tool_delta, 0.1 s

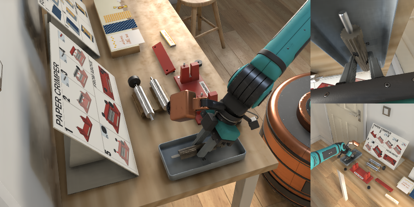R 67 728 525, -52 84 -16, 29 0 -96, 25. Camera 765, -5 72 69, 100 7 0

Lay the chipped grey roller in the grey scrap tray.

R508500511500500500489
